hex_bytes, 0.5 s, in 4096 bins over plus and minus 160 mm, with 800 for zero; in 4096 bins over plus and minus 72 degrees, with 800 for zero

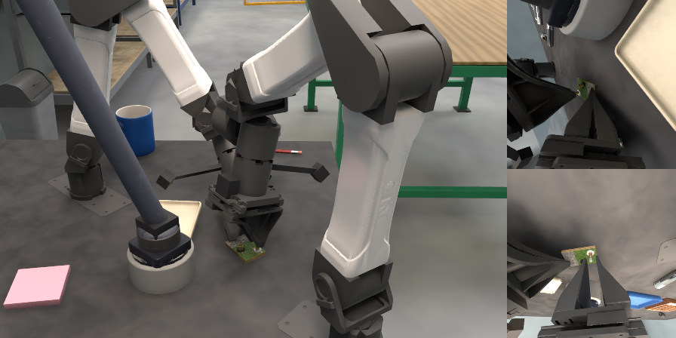R 4 474 644, -20 97 -16, 62 0 -79, 16. L -41 491 677, 28 57 -77, -19 82 54, 0. Camera 505, 0 48 88, 100 1 0

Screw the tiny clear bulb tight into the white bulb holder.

7E97EA7F978C7EA652C8B800800800800800800FFF
